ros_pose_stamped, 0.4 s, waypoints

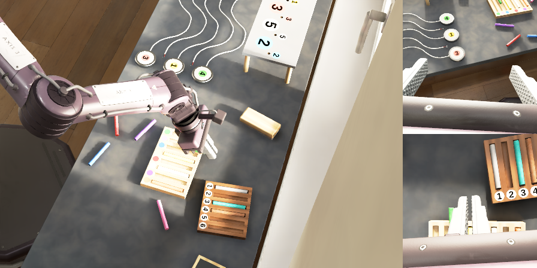R 510 -487 828, 34 -29 -89, -64 -77 0, 5. L 402 50 990, 34 -71 -62, -90 -43 -1, 110. Camera 86 -1178 2135, 27 48 -83, 89 -45 3
right_pose: {position: {x: 0.5098, y: -0.4872, z: 0.8283}, orientation: {x: 0.916, y: -0.330, z: 0.216, w: 0.078}}
right_gripper: {position: 0.0051}
left_pose: {position: {x: 0.4017, y: 0.0501, z: 0.9896}, orientation: {x: 0.760, y: -0.482, z: 0.371, w: 0.230}}
left_gripper: {position: 0.1100}

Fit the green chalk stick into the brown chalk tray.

right_pose: {position: {x: 0.5052, y: -0.4312, z: 0.8193}, orientation: {x: 0.908, y: -0.347, z: 0.220, w: 0.086}}
right_gripper: {position: 0.0241}
left_pose: {position: {x: 0.4017, y: 0.0509, z: 0.9896}, orientation: {x: 0.759, y: -0.482, z: 0.371, w: 0.230}}
